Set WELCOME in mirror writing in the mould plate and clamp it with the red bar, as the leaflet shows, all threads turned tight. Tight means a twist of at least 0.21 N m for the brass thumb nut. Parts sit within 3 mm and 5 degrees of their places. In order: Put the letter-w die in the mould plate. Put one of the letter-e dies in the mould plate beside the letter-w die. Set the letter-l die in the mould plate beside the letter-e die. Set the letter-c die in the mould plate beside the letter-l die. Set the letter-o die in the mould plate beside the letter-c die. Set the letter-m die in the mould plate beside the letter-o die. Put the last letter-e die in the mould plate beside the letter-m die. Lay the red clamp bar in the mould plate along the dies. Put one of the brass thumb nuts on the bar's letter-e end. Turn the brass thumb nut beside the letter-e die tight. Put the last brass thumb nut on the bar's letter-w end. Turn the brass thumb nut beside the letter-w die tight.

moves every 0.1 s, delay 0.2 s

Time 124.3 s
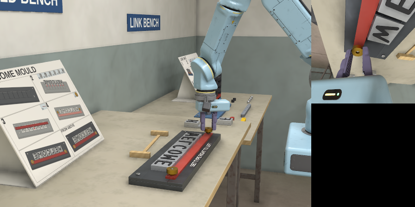C511 R543584575500600500400500497025e572466538

R503500504500557500500
R504500503499556500500
R505500502499556501500e495520476
R505501500500557501500e496522474
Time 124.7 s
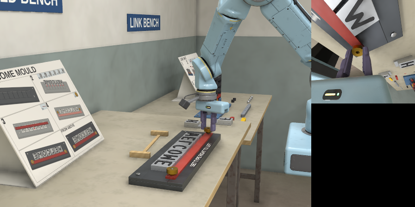C511 R544584577500600501432500574025e570472528

R505501499500557500500e496522476
R505501498499557500500e496523477
R505501496500557500500
R504501496500555500500
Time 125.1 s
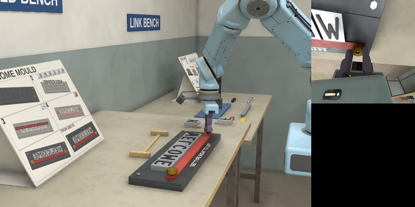C511 R546584578500600500510500599025e568481518

R503501495499544500500
R502501496499533500500
R500501497499518500500
hold
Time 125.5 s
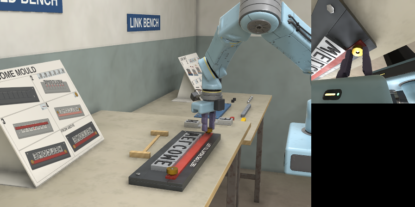C511 R549584577500600501581500559025e567492508

hold
R500500500500500500500
hold
hold
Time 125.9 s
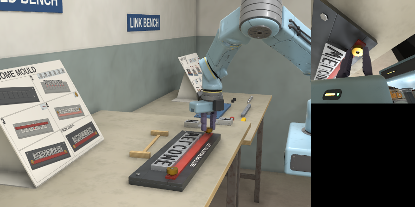C511 R549584577500600501587500550025e567493507

hold
R500500500500500500500
hold
hold
hold
